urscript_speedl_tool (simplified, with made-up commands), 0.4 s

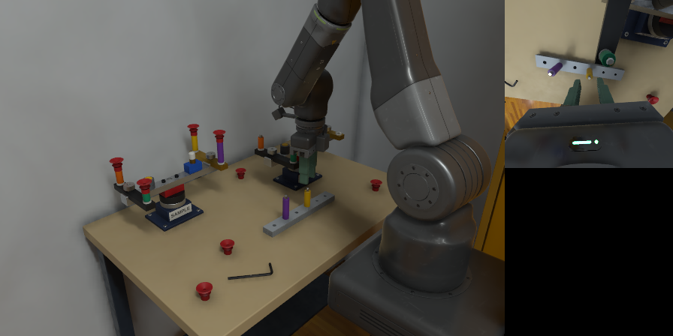R 126 475 917, 0 100 0, 52 0 85, 30. Base. Camera 1380, -1 44 90, 100 2 0

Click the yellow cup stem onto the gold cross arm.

speedl(in_tool([-0.003, 0.001, 0.044, -0.02, 0.00, 0.02]), a=5)
rq_move(184)
set_base([0.000, 0.000, 0.000])
